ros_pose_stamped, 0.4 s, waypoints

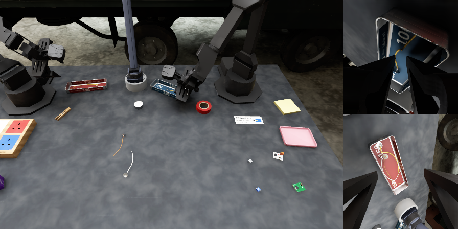R 34 -296 131, -47 24 -85, -86 12 50, 60. L 85 187 25, -53 -30 -79, 83 -37 -41, 14. Camera 774 111 614, -68 5 -73, 7 100 0
right_pose: {position: {x: 0.0341, y: -0.2956, z: 0.1312}, orientation: {x: 0.615, y: -0.740, z: -0.252, w: 0.107}}
right_gripper: {position: 0.0598}
left_pose: {position: {x: 0.0850, y: 0.1867, z: 0.0253}, orientation: {x: -0.765, y: -0.559, z: 0.319, w: 0.035}}
left_gripper: {position: 0.0140}

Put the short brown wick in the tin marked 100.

right_pose: {position: {x: 0.0340, y: -0.2956, z: 0.1312}, orientation: {x: 0.615, y: -0.740, z: -0.252, w: 0.107}}
right_gripper: {position: 0.0596}
left_pose: {position: {x: 0.0939, y: 0.1779, z: 0.0630}, orientation: {x: -0.748, y: -0.587, z: 0.308, w: 0.028}}
left_gripper: {position: 0.0260}
